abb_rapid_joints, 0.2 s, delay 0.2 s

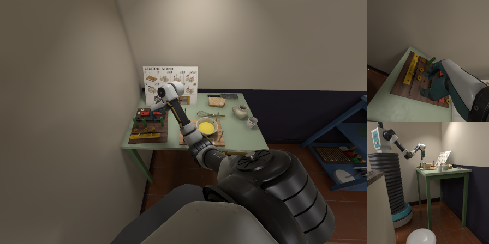R joints 31 12 95 40 -98 -35, 541 -222 1015, -1 1 -100, 68 73 0, 33, tips 15 23 125, 23 71 125, 7 71 126, -10 40 66, -22 39 60. Torso joints 449. Base. Head -36 49. Camera 56 -49 1548, 53 -38 -75, -59 -81 0
MoveAbsJ [31.0,12.4,95.1,39.5,-97.7,-35.4], vmax, fine, tool0;
g_MoveTo 33.0;
Set_thumb [15.0,22.7,124.9];
Set_index [23.5,70.6,125.3];
Set_middle [6.5,70.9,125.6];
Set_ring [-9.9,40.4,65.8];
Set_little [-21.6,39.1,59.5];
Set_torso [448.5];
Set_base [0.0,0.0,0.0];
Set_head [-35.9,48.8];

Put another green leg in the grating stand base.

MoveAbsJ [41.5,-0.9,73.1,16.6,-82.0,-27.4], vmax, fine, tool0;
g_MoveTo 33.6;
Set_thumb [15.7,22.0,124.8];
Set_index [23.4,71.2,125.3];
Set_middle [6.4,71.5,125.5];
Set_ring [-9.9,40.4,65.2];
Set_little [-21.3,39.8,59.1];
Set_base [0.0,0.1,0.0];
